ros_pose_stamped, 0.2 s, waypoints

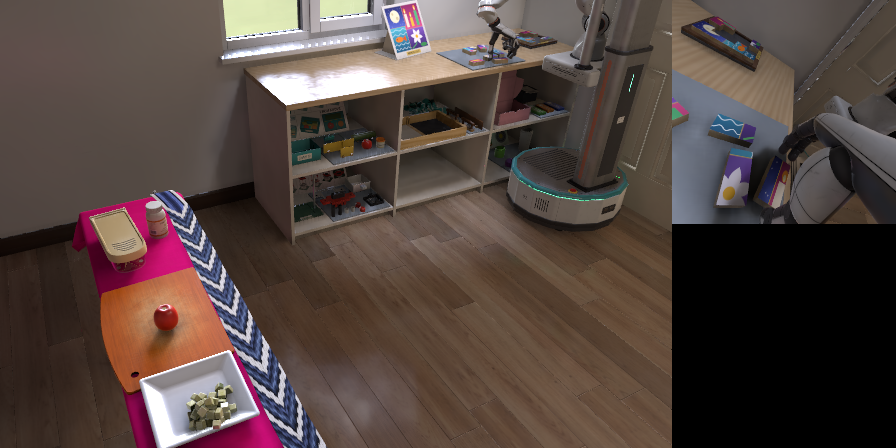R 395 282 48, 0 0 -100, -26 -97 0, 90, tips 21 11 176, 34 122 178, 9 122 178, -14 57 94, -31 55 84. Base. Camera -2009 2562 1005, 74 -39 -54, -46 -89 1
pose: {position: {x: 0.3954, y: 0.2825, z: 0.0483}, orientation: {x: 0.992, y: -0.129, z: 0.001, w: 0.001}}
gripper: {position: 0.0901}
thumb: {thumb_x: 0.0211, thumb_y: 0.0107, thumb_z: 0.1764}
index: {index_x: 0.0342, index_y: 0.1223, index_z: 0.1780}
middle: {middle_x: 0.0092, middle_y: 0.1218, middle_z: 0.1781}
ring: {ring_x: -0.0142, ring_y: 0.0573, ring_z: 0.0938}
little: {little_x: -0.0307, little_y: 0.0551, little_z: 0.0843}
base: {forward: 0.0000, left: 0.0000, turn_left: 0.000}

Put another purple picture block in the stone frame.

pose: {position: {x: 0.3955, y: 0.2826, z: 0.0385}, orientation: {x: 0.992, y: -0.129, z: 0.001, w: 0.000}}
gripper: {position: 0.0903}
thumb: {thumb_x: 0.0211, thumb_y: 0.0110, thumb_z: 0.1764}
index: {index_x: 0.0342, index_y: 0.1224, index_z: 0.1780}
middle: {middle_x: 0.0092, middle_y: 0.1213, middle_z: 0.1781}
ring: {ring_x: -0.0143, ring_y: 0.0574, ring_z: 0.0940}
little: {little_x: -0.0304, little_y: 0.0551, little_z: 0.0843}
base: {forward: 0.0001, left: 0.0000, turn_left: 0.000}
